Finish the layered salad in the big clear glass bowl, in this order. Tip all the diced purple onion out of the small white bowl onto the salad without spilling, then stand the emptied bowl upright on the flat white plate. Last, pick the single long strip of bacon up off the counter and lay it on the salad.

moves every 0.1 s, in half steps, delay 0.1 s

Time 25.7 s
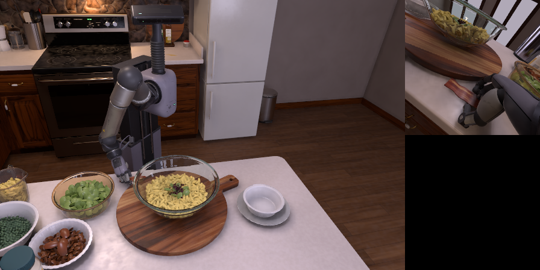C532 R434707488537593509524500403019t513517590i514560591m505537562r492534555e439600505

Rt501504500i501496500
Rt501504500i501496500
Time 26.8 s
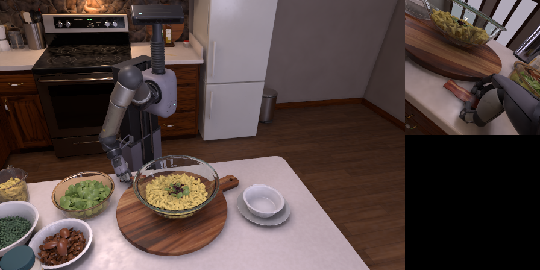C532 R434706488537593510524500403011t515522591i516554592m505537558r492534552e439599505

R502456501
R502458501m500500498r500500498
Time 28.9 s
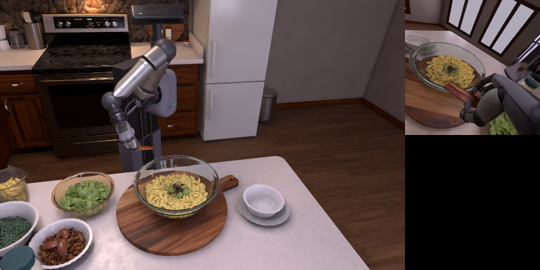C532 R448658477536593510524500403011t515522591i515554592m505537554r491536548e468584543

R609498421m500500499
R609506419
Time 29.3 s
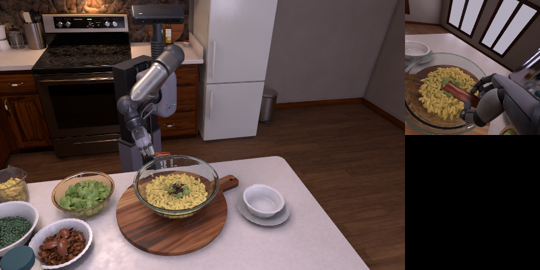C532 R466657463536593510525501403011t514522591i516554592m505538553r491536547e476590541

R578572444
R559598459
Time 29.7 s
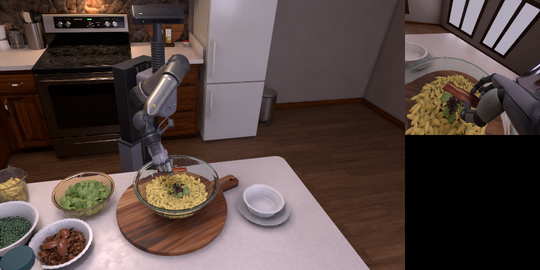C532 R480667453536593510525501403011t514522591i516554592m505538552r491536547e481597533

R509578494
R504556499
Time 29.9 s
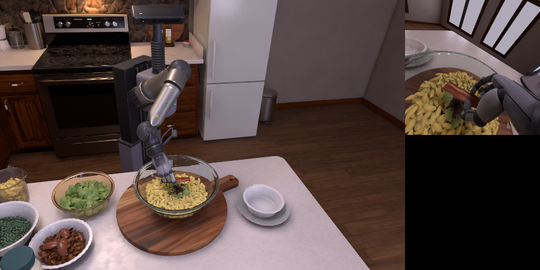C532 R482676451536593510525501403011t514522591i516554592m505538552r491536547e482601529

R501530502
hold
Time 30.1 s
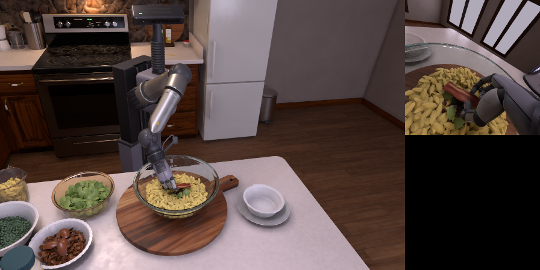C532 R483682450537593510525501403011t514522591i516554592m505538552r491536547e483603527

hold
hold
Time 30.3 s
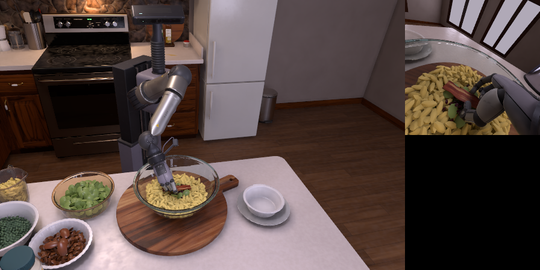C532 R483683450537593510524500403011t514522591i516554592m505538552r491536547e483604526

hold
hold
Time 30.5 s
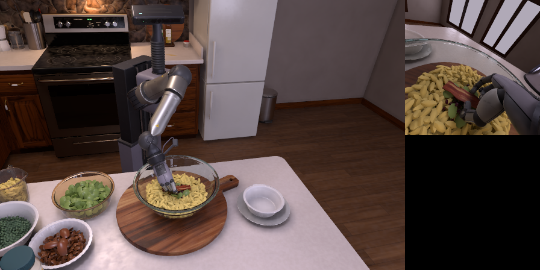C532 R483683450537593509524500403011t514522591i516554592m505538552r491536547e483604526

hold
hold
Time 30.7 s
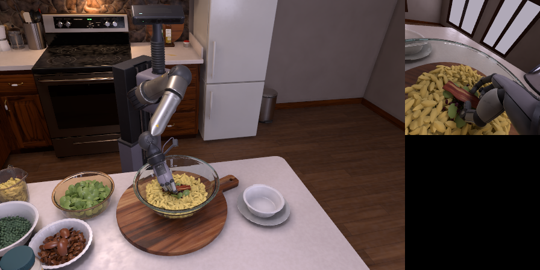C532 R483683450537593509524500403011t514522591i516554592m505538552r491536547e483604526

hold
Rt500505498i500495498
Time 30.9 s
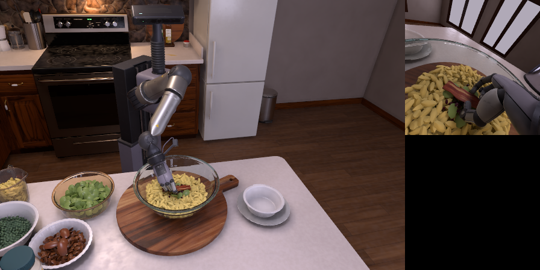C532 R483683450537593509524500403011t514522591i516554592m505538552r491536547e483604526

Rt500501500i500499500
Rt500499500i500501500
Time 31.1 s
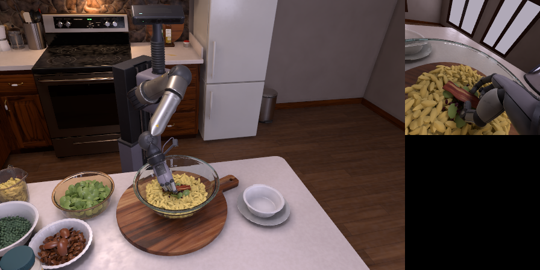C532 R483683450537593509524500403011t514522591i516554592m505538552r491536547e483604526

Rt500497500i500503500
Rt500495500i500504500
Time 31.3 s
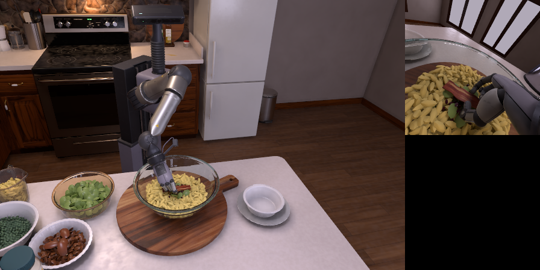C532 R483683450537593509524500403011t514522591i516554592m505538552r491536547e483604526

Rt499493500i499507500m500500502r500499501
Rt498489501i498514500m500499505r500499504
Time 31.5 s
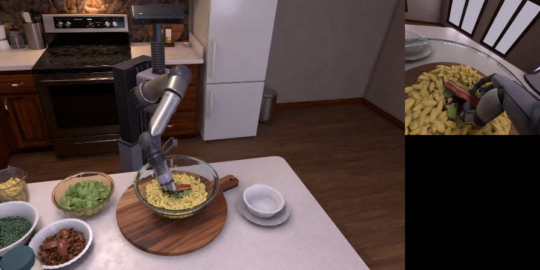C532 R483683450537593509524500403015t514520591i516557592m505538552r491536547e483604526

Rt499486506i498517506m500500505r500498505
Rt499489506i498513506m500500505r500498505
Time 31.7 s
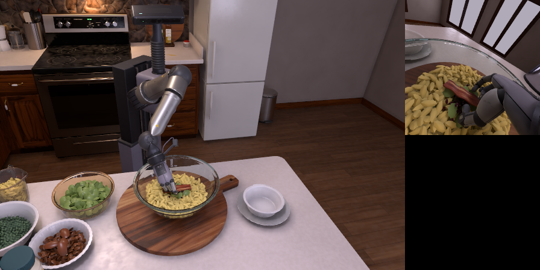C532 R483683450537593509524500403023t513514591i515563592m505537555r492536549e483604526

Rm500500505r500499504
hold
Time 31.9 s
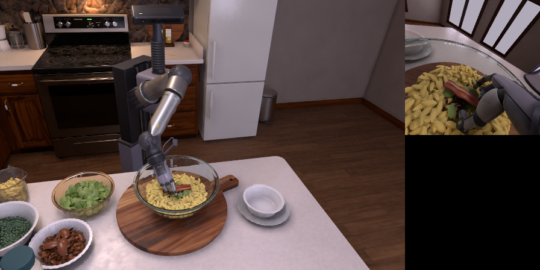C532 R483683450537593509524500403038t513505596i513574597m505537558r492534552e483604526

Rm500499503r500500502
hold
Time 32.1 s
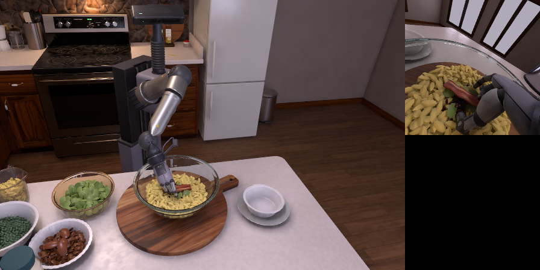C532 R483683450537593509524500403041t512503597i513576598m505537561r492534554e483604526

hold
hold
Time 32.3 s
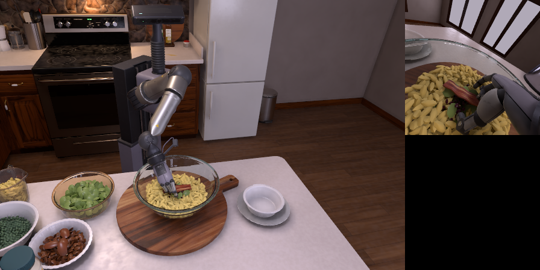C532 R483683450537593509524500403040t512503597i513576598m505536562r492534555e483604526

hold
R501490502
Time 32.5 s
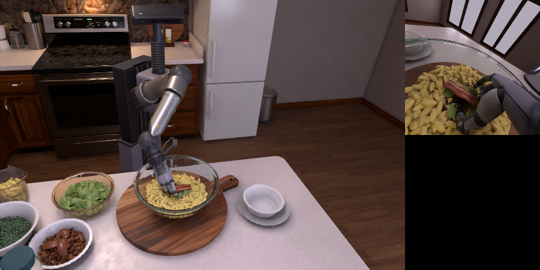C532 R483683450537593509524500403040t512503598i513576598m505536562r492534555e483604526

R501470502
R499442504
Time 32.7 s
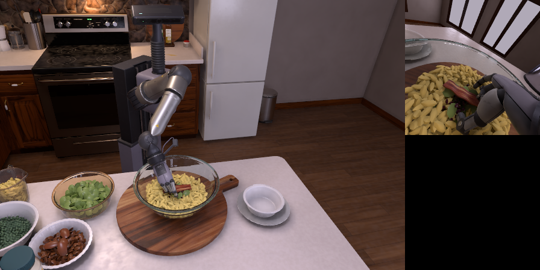C532 R483683450537593509524500403040t512503598i513576598m505536562r492534555e483604526

R497414511
R493392521
